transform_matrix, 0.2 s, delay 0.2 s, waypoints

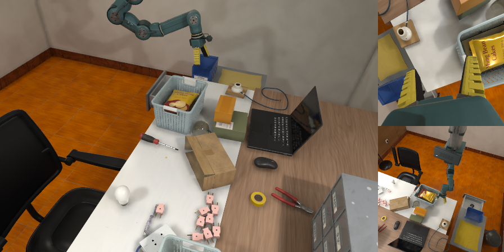R 378 10 687, 28 -6 -96, -18 -98 1, 92. Base. Camera 680 -1388 1439, -19 73 -66, 96 28 4
matrix: 0.942 -0.182 0.283 0.378 -0.172 -0.983 -0.061 0.010 0.289 0.009 -0.957 0.687; gripper: 0.092
base: 0.000 0.000 0.000

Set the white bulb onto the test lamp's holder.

matrix: 0.820 -0.273 0.503 0.392 -0.223 -0.962 -0.158 -0.038 0.527 0.017 -0.850 0.667
